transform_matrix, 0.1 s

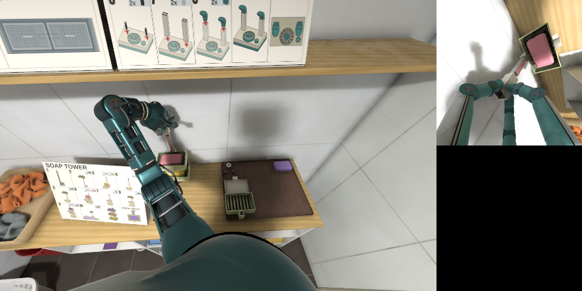R 515 377 1159, 43 13 -89, -71 66 -25, 13, tips 0 -21 152, 3 2 150, -17 10 152. Base. Head 16 49. Camera 105 22 1603, 63 18 -75, 27 -96 0
matrix: -0.556 -0.711 0.430 0.515 -0.743 0.657 0.126 0.377 -0.373 -0.250 -0.894 1.159; gripper: 0.013; thumb: 0.000 -0.021 0.152; index: 0.003 0.002 0.150; middle: -0.017 0.010 0.152
base: 0.000 0.000 0.000
head: 0.276 0.850

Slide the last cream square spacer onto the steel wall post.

matrix: -0.559 -0.713 0.423 0.515 -0.744 0.656 0.124 0.377 -0.366 -0.245 -0.898 1.154; gripper: 0.000; thumb: 0.000 -0.004 0.144; index: -0.006 -0.004 0.144; middle: 0.003 -0.006 0.138
